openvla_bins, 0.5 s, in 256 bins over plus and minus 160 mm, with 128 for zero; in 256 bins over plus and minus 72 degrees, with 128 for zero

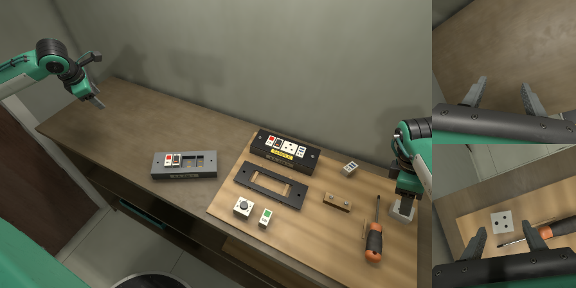R 487 143 581, 32 77 55, -63 60 -49, 63. L -417 -161 811, 11 35 93, 44 82 -36, 61. Base. Camera 635, -4 -65 -76

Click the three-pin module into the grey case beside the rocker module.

132 131 130 127 129 128 146 128 128 128 128 128 128 141 128 128 128
